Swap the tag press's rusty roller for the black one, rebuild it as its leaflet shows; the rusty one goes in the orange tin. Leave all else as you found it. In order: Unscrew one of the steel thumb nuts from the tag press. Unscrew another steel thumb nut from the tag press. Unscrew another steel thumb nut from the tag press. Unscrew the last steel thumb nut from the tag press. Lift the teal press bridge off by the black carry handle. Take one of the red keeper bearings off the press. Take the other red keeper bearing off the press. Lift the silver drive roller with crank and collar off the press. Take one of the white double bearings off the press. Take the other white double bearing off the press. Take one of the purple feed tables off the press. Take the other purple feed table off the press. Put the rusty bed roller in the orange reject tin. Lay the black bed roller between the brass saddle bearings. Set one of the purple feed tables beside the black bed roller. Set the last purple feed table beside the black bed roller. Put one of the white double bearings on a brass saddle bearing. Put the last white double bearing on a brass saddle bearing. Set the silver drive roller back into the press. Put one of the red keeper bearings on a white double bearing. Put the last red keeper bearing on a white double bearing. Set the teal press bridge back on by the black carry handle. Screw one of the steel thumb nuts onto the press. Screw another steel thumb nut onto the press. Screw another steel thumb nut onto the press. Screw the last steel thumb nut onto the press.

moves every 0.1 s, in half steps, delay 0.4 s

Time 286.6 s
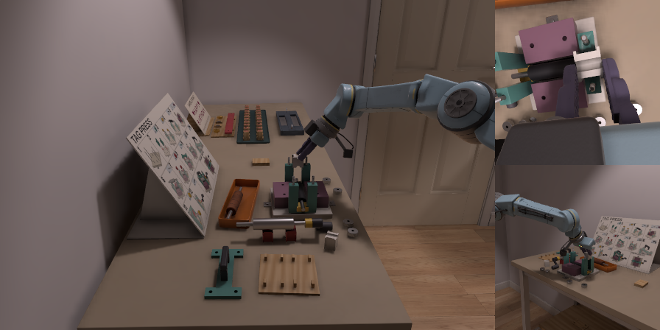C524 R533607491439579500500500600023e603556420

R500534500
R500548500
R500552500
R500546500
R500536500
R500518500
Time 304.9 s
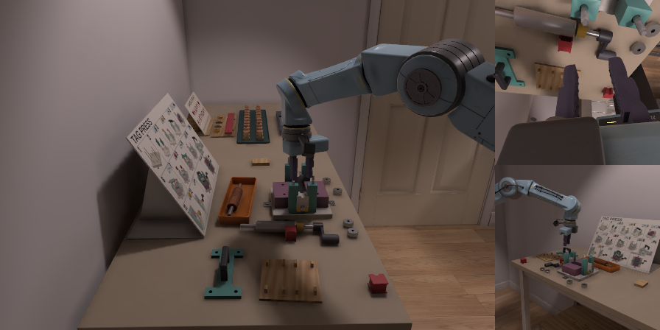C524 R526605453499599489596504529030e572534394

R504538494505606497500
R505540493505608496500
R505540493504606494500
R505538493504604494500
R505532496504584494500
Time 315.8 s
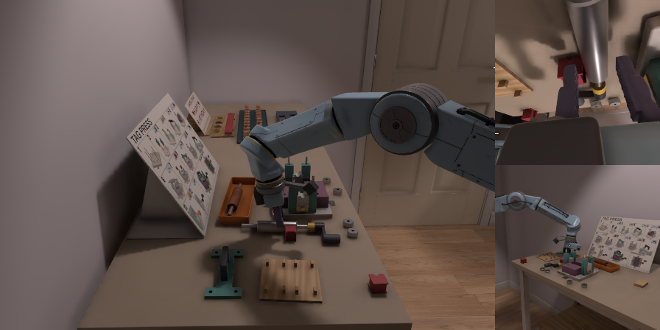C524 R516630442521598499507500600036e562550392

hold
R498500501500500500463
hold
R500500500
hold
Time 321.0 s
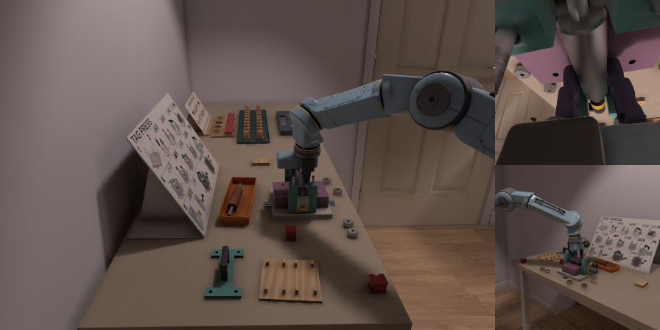C524 R536621481500598521400500500027e585548410

R500496500500500500500
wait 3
R500500500500500500510
R500502500498500501509
R501502497
R501504497
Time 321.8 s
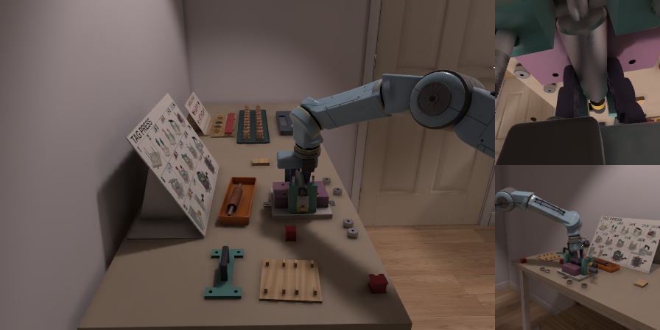C524 R536621481500598522400500500027e585548410

hold
hold
hold
R503498501
R504494500
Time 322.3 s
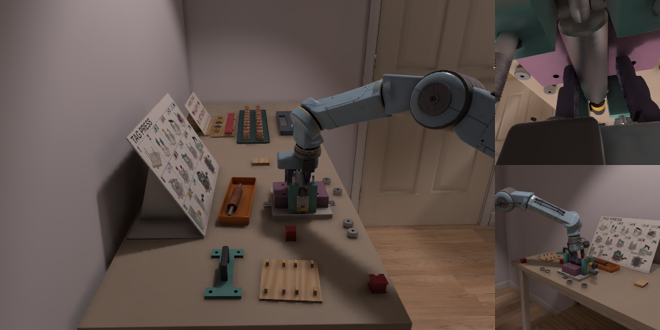C524 R536622481500598521400500500036e585548410

R504484500
R502474499
R500462500
R499454498499502498497
R496444493496518500500
R491442482489540501500
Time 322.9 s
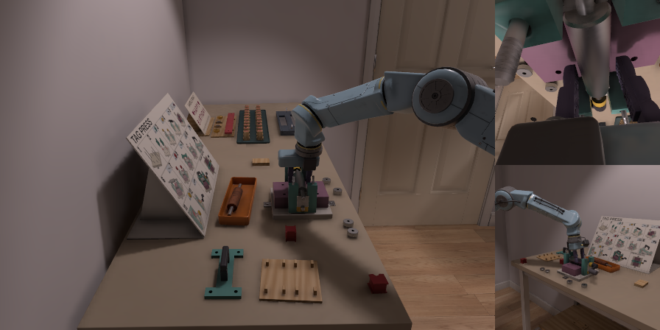C524 R536620481500598521400500500036e586547410

R487450469481568503500
R481466456475588508500
R479480452475596512500
R480488454478594515500
R481492456482590518500e511452486
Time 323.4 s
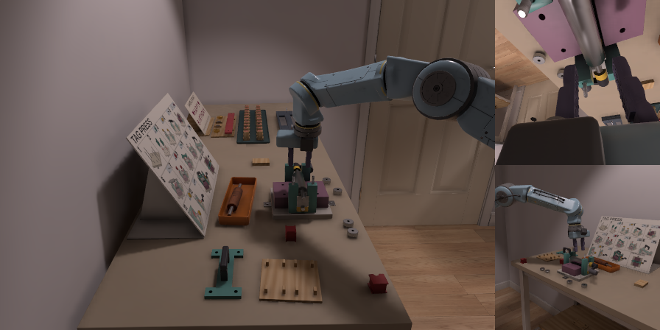C524 R535606478503599515402500521033e584543408

R482496458487588520500
R481500460492584520500
R482504462494584521500
R482506462497582521500
R482508462502582521500
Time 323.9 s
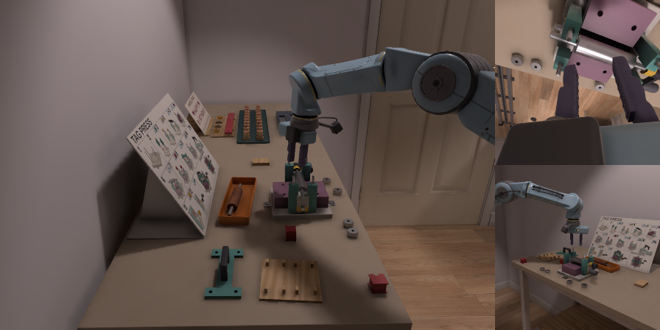C524 R530602466492600496454500589033e583539405

R482512462506584522500
R482516464510582520500
R483520466512582516500
R484522468514578515500
R486522471514568511500
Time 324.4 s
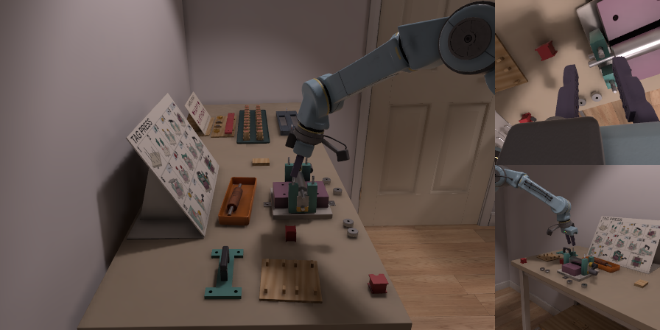C524 R525603456471595509530500595033e586521396

R488522475515562508500
R488526475516560506500
R488532475517558503500
R490538476516556501500
R489542478514548502500
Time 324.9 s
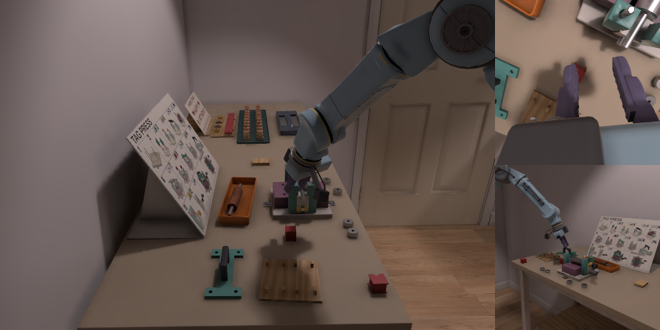C524 R521609447475588540585500553033e572513376

R492546484512536501500
R495546489508524498500
R496526495
hold
R501500502500500500500
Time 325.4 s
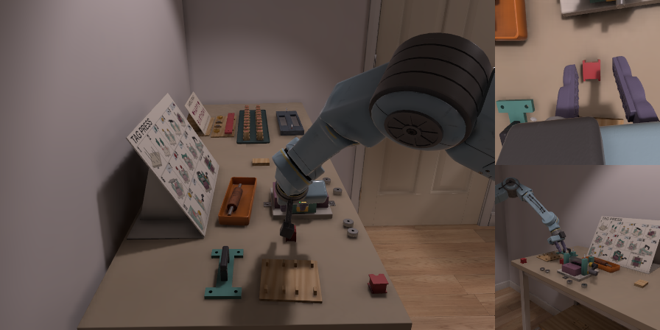C524 R519618440496580559600501505033e547529349

R500500500
R500504500500502500500
R501516502500504500500
R501530502500504500500
R501538502
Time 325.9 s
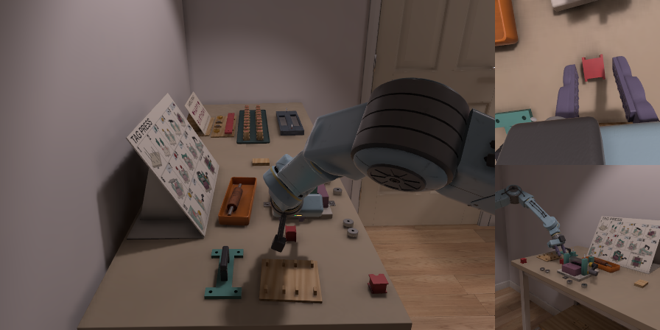C524 R518623440501579561600500498033e541539344

R500532500
R504520500
R508510498
hold
hold
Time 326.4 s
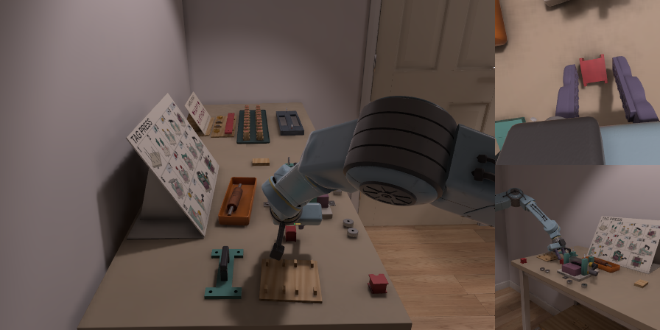C524 R518628440503579561600500495033e539544344

R500500500500500500467
hold
hold
hold
hold
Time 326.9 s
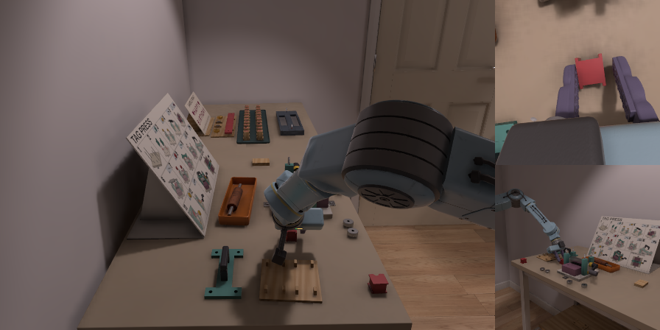C524 R519631440503579562600500496033e539545345

hold
hold
hold
R500490500
R500474500
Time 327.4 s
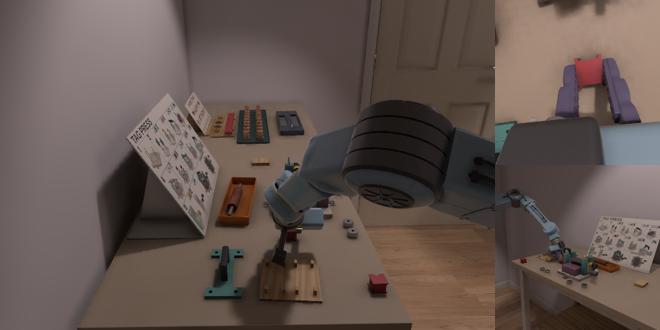C524 R519631440502579562600500496024e539545345

R499446503
R498418505499496498500
R501398511499490498500
R504390518500484500500
R507394532501474502500
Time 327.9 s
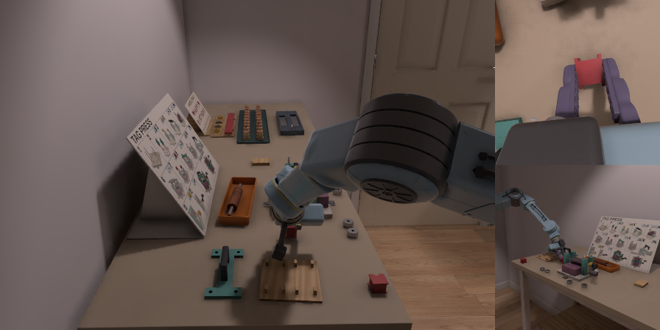C524 R519627440503579562600500496024e539543344

R508400543500464500500
R510418553498454501500e587418573
R512432556499448503500e596430587
R513450558499448503500e596450591
R512464556501450502500e590470594
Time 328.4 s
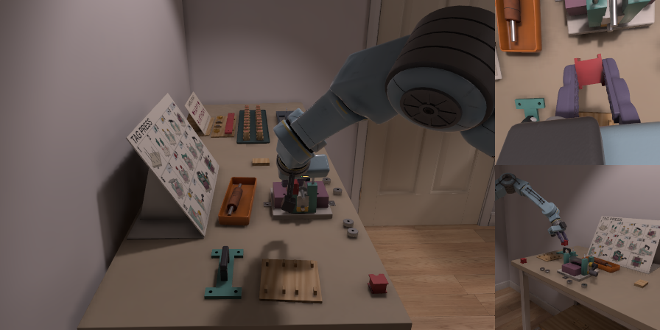C524 R520600445493579561599500512024e550523347

R510480553501452502500e581486589
R511488555499450503500e575502590
R515496557499448503500e572520592
R513504558499446503500e568536594
R516514565499440503500
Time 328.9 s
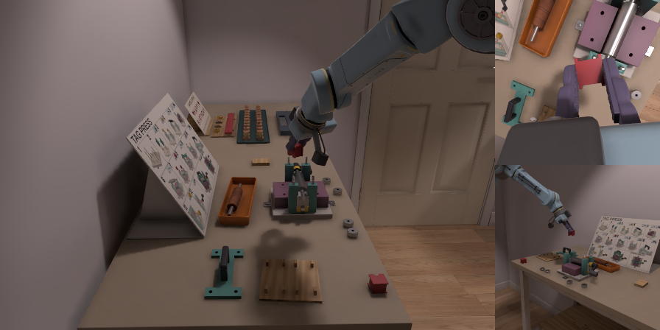C524 R523585460467579552584499555024e573507369

R518524569499438503500
R516530561499446503500
R514534551499454503500
R512536543499460503500
R512544539500466500500
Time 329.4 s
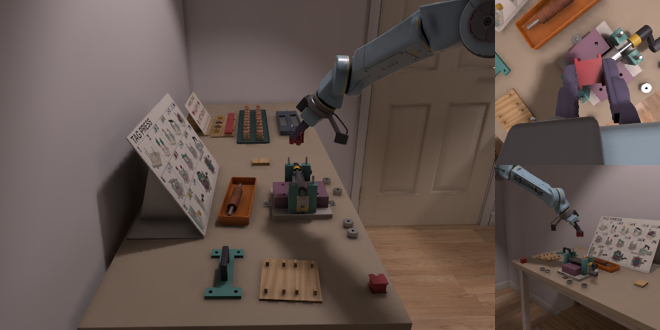C524 R527585474447579531550499587024e592514394

R509548531500472500500
R505548520498480501500
R504546509
R501536502501498502500
R499526498
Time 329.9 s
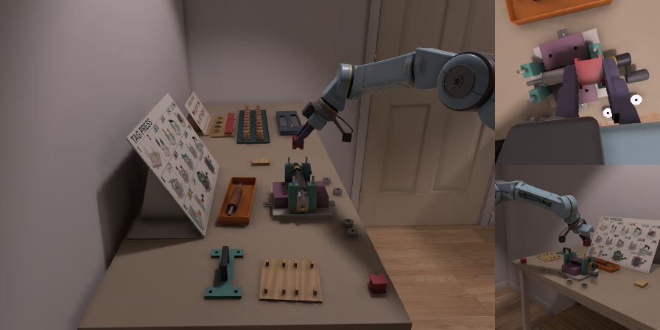C524 R531594488439579506509500600024e598541413

R500520500
R500510500
hold
hold
R500502500
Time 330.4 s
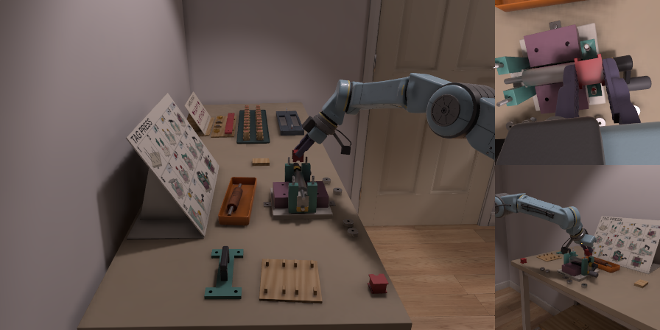C524 R531605491438579500500500600024e597555418

R500504500
R498508501
R498510501
R500512500
R502510499
R500512500
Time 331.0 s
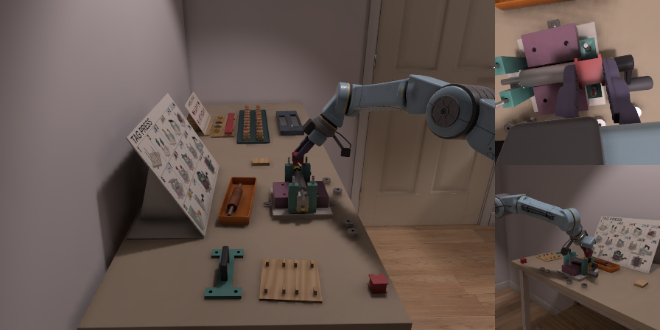C524 R531606491438579500500500600024e597555418

R497512499
R499512498
R500510500
R500512500
R500510500
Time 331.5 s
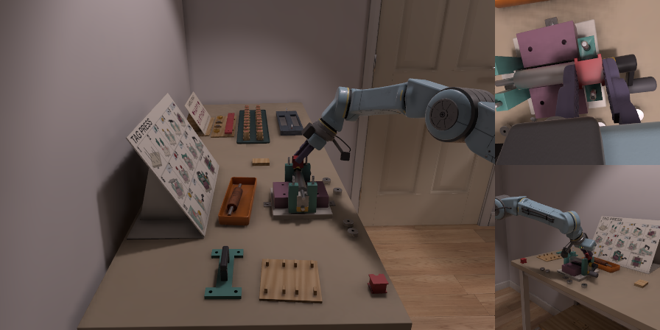C524 R531610491438579500500500600024e597557418

R499510498
R500512500
R500512500
R500512500
hold
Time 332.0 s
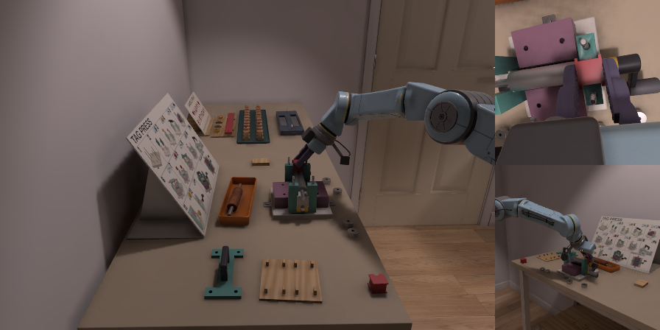C524 R531612491438579500500500600024e597558419

R499504498
hold
hold
R500504500497500499510
R500504500497500499509
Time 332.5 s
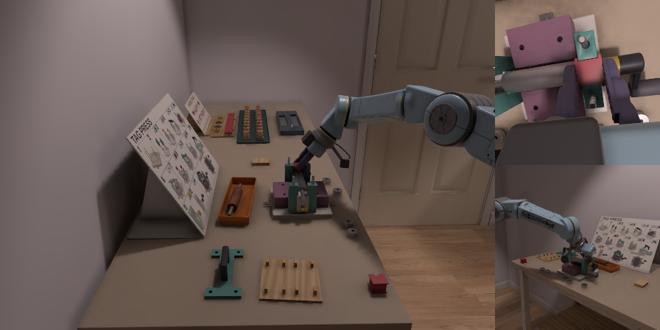C524 R531615491438579500500500600024e597559419

R499504498500500500500
hold
hold
hold
hold
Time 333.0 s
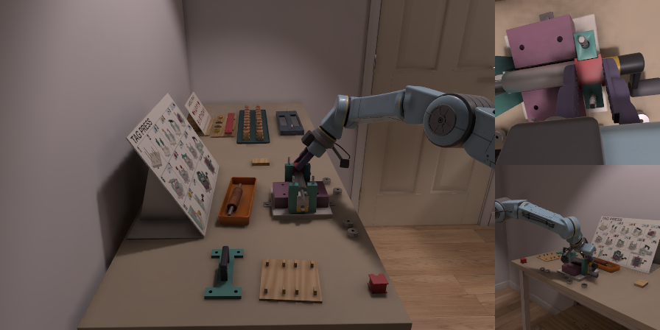C524 R531615491439579500500500600024e597560419

hold
hold
hold
R499498498
R500492496
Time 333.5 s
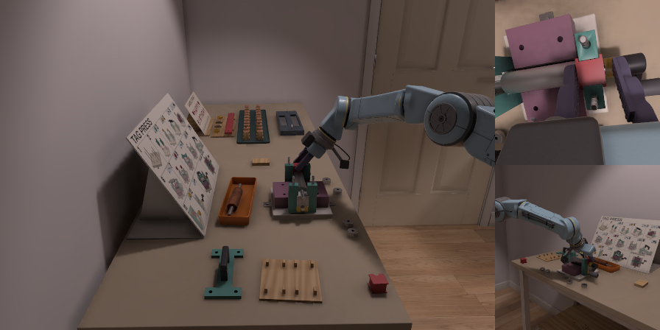C524 R531615491439579500500500600033e597559419

R500474496
R500454496499500498506
R506446484501492493500
R510452466501484484500
R521464438503470470500
R531482414507458459500
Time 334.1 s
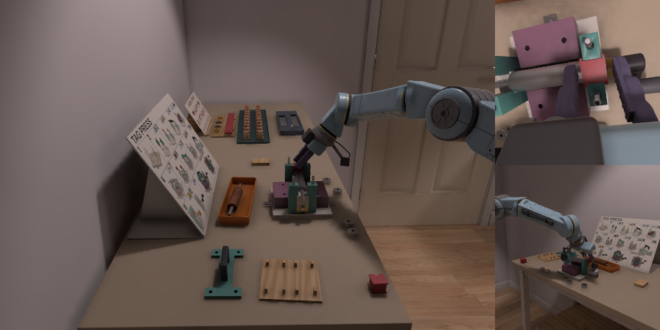C524 R531611490439579500500500600033e597557418

R537496402511452454500
R539506397515450453500
R539514397519448453500
R538518401523450455500
R537520406526452458500e458426414
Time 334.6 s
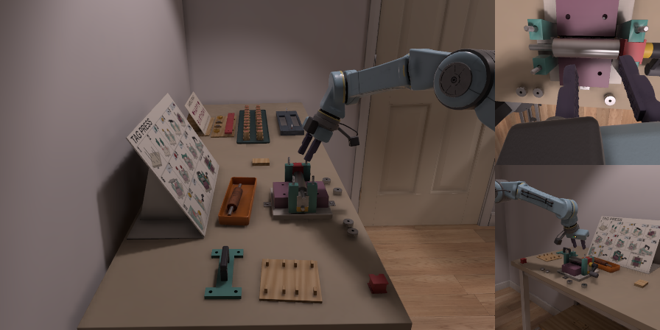C524 R537602475461592491475499597039e595539412

R533518413529456464500
R531518418529458468500
R532520420528460471500
R528520426530462474500
R526520430532464478500
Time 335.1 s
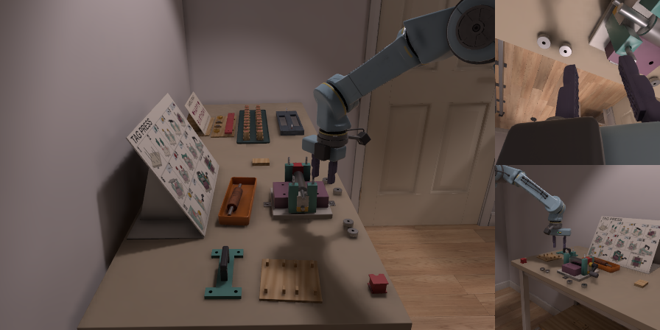C524 R547606449503600503435499576039e587516392

R524518435529466481500
R521518443526470485500
R518518451523474489500
R515516457521478492500
R513514463519482493500
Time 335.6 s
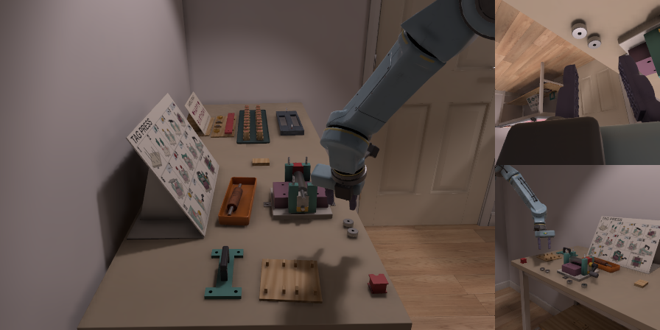C524 R554611430519593531414500552039e576504369

R514514464517482494500
R512514465517482494500
R514514464518482496500
R512514465518482496500
R513514463521482497500
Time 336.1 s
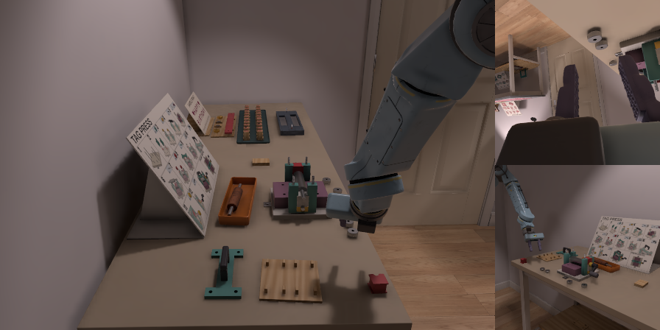C524 R559615416516582556404500529039e561507343

R515518462521480497500e459634375
R515520457523476498500e476636383
R516522459521478498500e491630400
R514524464520482499500e502624417
R508520476515486499500e507592446
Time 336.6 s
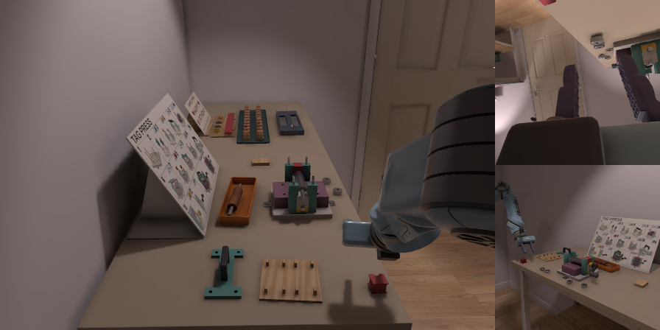C524 R562619407509572569401500514039e543533309

R505512491e504546476
R502504499
hold
hold
R499516498500502500500
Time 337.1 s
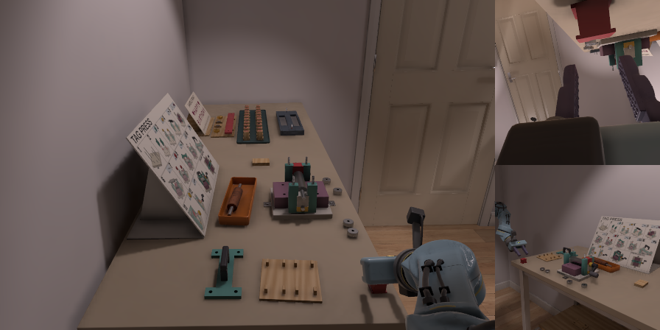C524 R565625397496557582400500495039e541565284

R498530496500504500500
R497536495500504500500
R498534496500504500500
R496524497
R493510499
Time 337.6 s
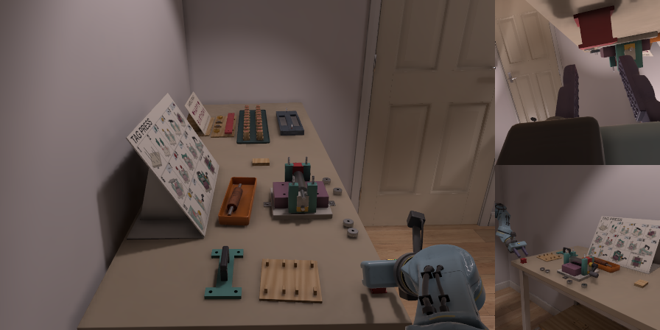C524 R565626397496557582400500495039e541568283

R495504498
hold
R500500500
R501500502500500500461
hold
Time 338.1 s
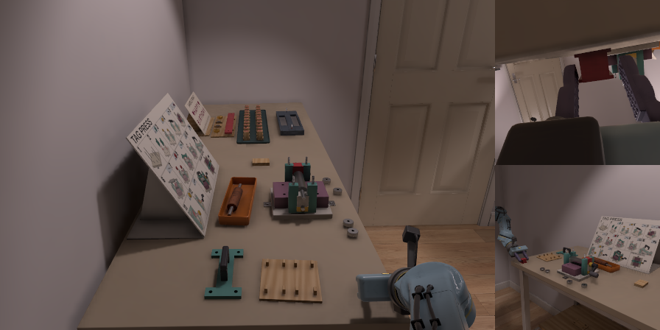C524 R564633396498557582400500498039e541573282

R500500500
hold
hold
hold
hold
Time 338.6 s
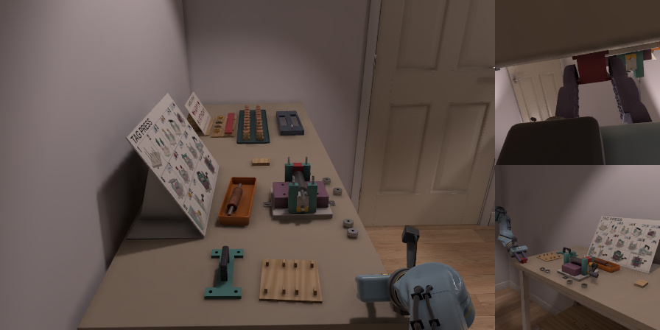C524 R564633396498557582400500498029e541573282

hold
R500482500
R498466501498502501500
R495468507487510502500
R489478514478520500500
R485486519472524502500e503350601
